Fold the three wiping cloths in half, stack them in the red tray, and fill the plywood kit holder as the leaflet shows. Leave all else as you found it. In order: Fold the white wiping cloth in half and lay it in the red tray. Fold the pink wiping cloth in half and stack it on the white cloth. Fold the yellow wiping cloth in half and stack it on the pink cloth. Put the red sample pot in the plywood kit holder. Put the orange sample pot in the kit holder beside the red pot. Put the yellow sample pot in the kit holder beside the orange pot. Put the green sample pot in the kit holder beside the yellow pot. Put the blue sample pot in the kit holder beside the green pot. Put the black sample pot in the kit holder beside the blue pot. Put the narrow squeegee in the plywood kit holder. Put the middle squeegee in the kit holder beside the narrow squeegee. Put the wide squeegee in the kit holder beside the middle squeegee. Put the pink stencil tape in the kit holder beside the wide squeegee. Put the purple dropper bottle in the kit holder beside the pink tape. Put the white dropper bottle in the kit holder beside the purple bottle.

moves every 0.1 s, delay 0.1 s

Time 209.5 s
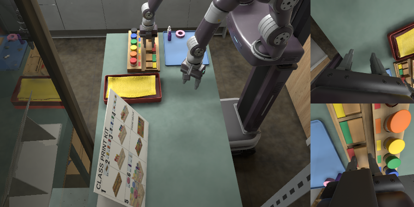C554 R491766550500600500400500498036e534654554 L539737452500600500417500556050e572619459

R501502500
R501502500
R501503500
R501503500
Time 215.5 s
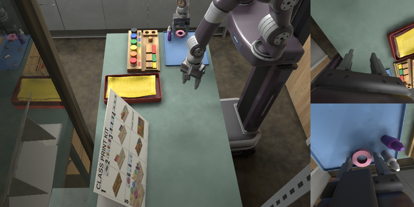C554 R539774585501600500400501497066e548647582 L539737452500600500417500556050e572619459

hold
hold
R501499499500500500495
hold
R501499500500500500495
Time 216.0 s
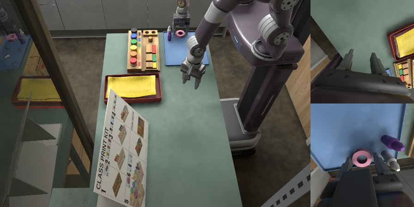C554 R539774585500600500400500498061e548647581 L539737452500600500417500556050e572619459

hold
R501499500500500500495
hold
R501500500500500501495
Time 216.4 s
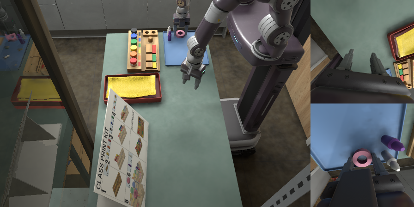C554 R539774585501600500400501497056e547647582 L539737452500600500417500556050e572619459

hold
hold
hold
R501496500
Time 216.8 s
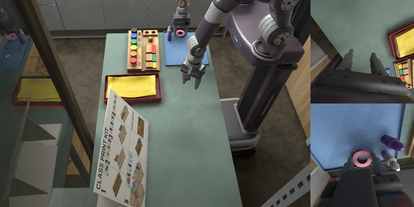C554 R539774585500600500400500498055e548647581 L539737452500600500417500556050e572619459

R501491500
R501482499
R501475499
R499469499
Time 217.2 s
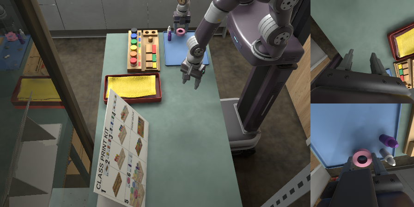C554 R539767585499600500400499497055e550641581 L539737452500600500417500556050e572619459

R496466498
R489469495500500499500
R480474492
R473483489
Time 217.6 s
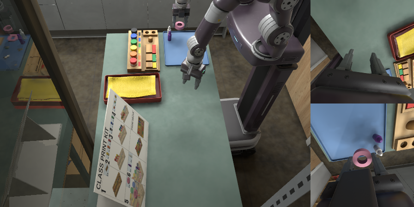C554 R534755583500600500400500497055e553631577 L539737452500600500417500556050e572619459

R468491488
R466496488
R466498488
R467499488
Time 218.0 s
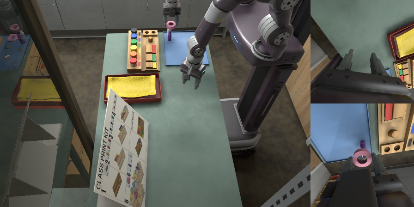C554 R520753579501600500400501498055e549632573 L538737452500600500417500556050e572619460

R466499488
R467502489499500501500
R467505489
R468509489
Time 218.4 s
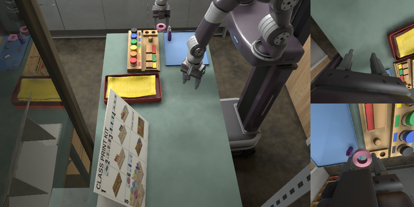C554 R505754574501600500400501498055e543638569 L539737452500600500417500556050e572619459

R470512490
R476517492
R483518494
R490515496
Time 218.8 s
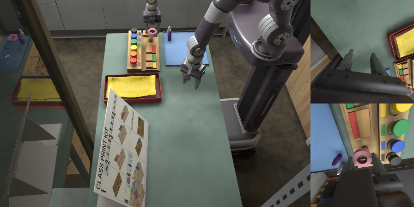C554 R494761571501600500400501498055e537649567 L538737452500600500417500556050e572619459

R495510498
hold
R500500500
hold
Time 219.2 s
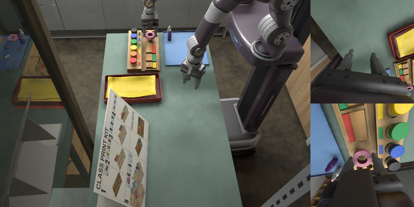C554 R493764570500600500400500498055e536652567 L539737452500600500417500556050e572619459

hold
R502500500
R502502500
R502503500
R502504500
R502504500
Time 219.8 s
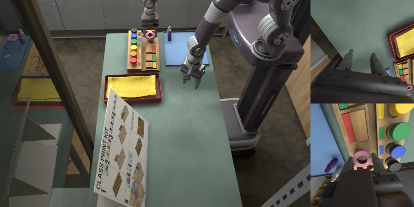C554 R493765570500600500400500498055e536653567 L539737452500600500417500556050e572619459

R501504500
R500504500
R500504500
R501503500
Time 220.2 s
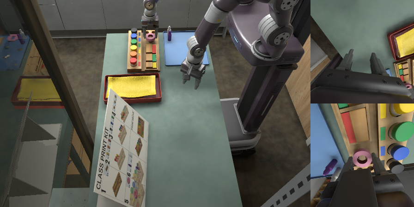C554 R493767570500600500400500498055e535655567 L539737452500600500417500556050e572619459

R501504500
R501504500
R501504500
R501503500
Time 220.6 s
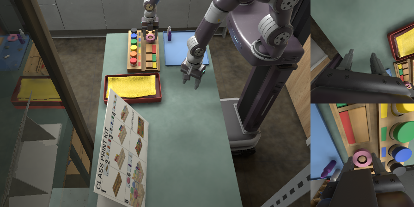C554 R493769570500600500400500498055e535656567 L539737452500600500417500556050e572619459

R501503499
R501504499
R501504500
R501504500
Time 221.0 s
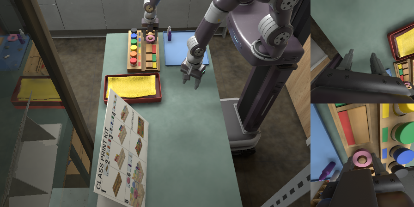C554 R493771570500600500400500498055e535658567 L539737452500600500417500556050e572619459

R501503500
R501499500
hold
hold
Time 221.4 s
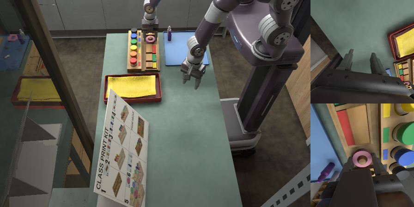C554 R493772570500600500400500498055e535658567 L539737452500600500417500556050e572619459

hold
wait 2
R501499500500500500510
R501499500500500500508
hold
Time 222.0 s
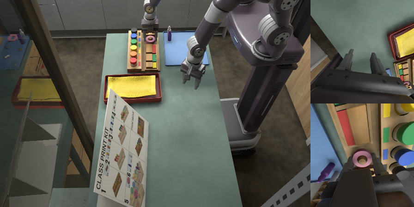C554 R493772570500600500400500498065e535658567 L539737452500600500417500556050e572619459

hold
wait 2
R501495500
R501490500
R502482500
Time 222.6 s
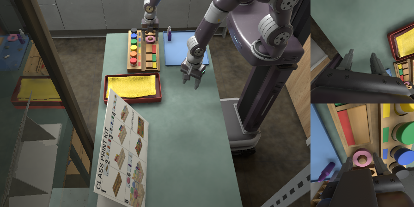C554 R493770570500600500400500498063e535657567 L539737452500600500417500556050e572619459

R505475501500500500495
R512471502
R520471503500500500495
R528476504
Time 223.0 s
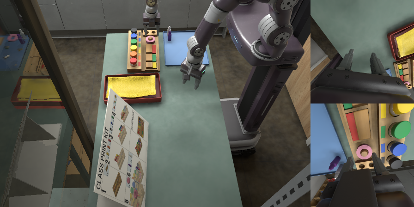C554 R497759571500600500400500498053e539645567 L539737452500600500417500556050e572619459

R533481505501500499495
R536488506
R537495506500500499495
R537502506
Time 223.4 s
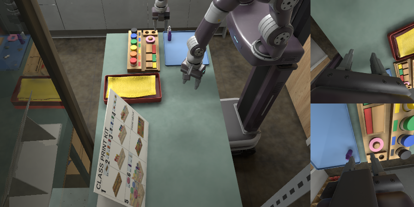C554 R512754573500600500400500497043e546635568 L539737452500600500417500556050e572619459

R534507505
R524515503
R512521502
R505519501
